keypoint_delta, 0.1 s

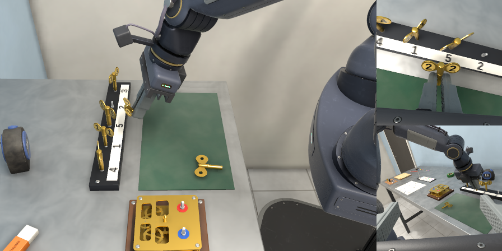R 263 270 778, -58 7 -81, -79 16 59, 110. L -74 442 555, -41 91 -2, -19 -7 98, 6. Base. Camera 510, 3 65 76, 100 -5 0

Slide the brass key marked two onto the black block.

R500500500500500500500500500 L507507517468482489464481500 B500500500
